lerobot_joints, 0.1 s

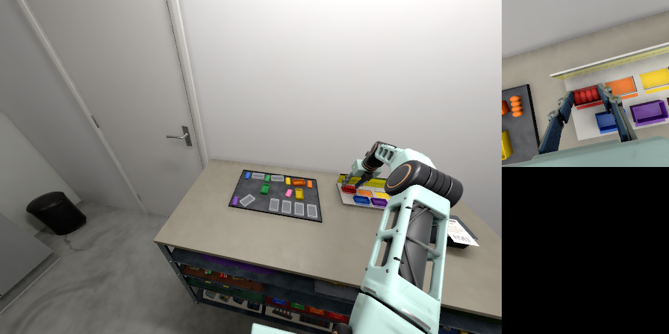R joints 29 64 18 48 -10 50 -19, 751 -251 59, 34 1 -94, 0 -100 -1, 56. Torso joints 365. Base. Camera 6 151 666, 79 15 -60, 18 -98 0
{"j1.pos": 29.1, "j2.pos": 64.3, "j3.pos": 17.7, "j4.pos": 48.4, "j5.pos": -9.8, "j6.pos": 50.1, "j7.pos": -18.7, "grip.pos": 40, "t1.pos": 365.0, "forward.pos": 0.0, "left.pos": 0.0, "turn_left.pos": 0.0}

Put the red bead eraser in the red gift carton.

{"j1.pos": 29.1, "j2.pos": 64.4, "j3.pos": 17.7, "j4.pos": 48.4, "j5.pos": -9.8, "j6.pos": 50.2, "j7.pos": -18.7, "grip.pos": 51, "t1.pos": 365.0, "forward.pos": 0.0, "left.pos": 0.1, "turn_left.pos": 0.0}
